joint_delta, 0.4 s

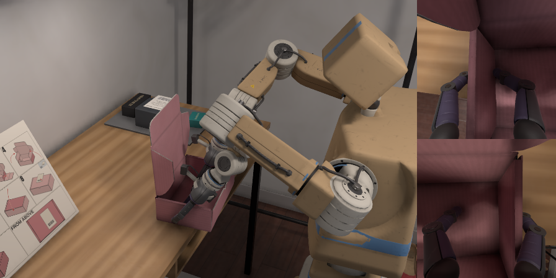R joints 111 -1 -119 89 -62 -4 -91, 483 -85 20, 38 -2 -92, 2 -100 3, 95, tips 0 -56 146, 0 56 147. L joints 116 -8 -127 104 -66 -17 -64, 469 113 24, 57 15 -81, 13 -99 -9, 24, tips 0 20 144, 0 -21 145. Torso joints 399. Base. Camera -17 1110 897, 33 -81 -49, -92 -39 3

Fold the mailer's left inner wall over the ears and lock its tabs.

R490473488475490507496511t500489499i500500500 L460462481456455434533486t500498500i500508499 B500500500
